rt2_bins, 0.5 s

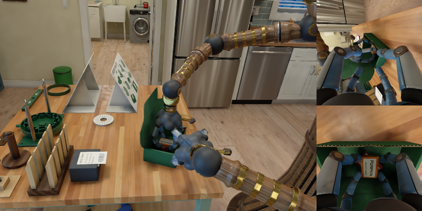R 697 33 50, 0 0 -100, 80 60 0, 70, tips 0 -46 178, 45 6 177, 5 44 178, -43 -5 177. L 611 222 187, 16 -86 -49, -76 21 -62, 70, tips 0 44 178, 44 0 179, 0 -45 179, -45 0 179. Base. Camera 655 959 748, 9 -87 -48, -99 -13 5

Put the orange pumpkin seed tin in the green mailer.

0 128 128 128 128 128 128 133 128 119 128 137 124 129 126 137 129 118 130 129 128 128 128 128 128 128 164 128 128 128 128 128 128 128 128 128 128 128 128 128 128 128
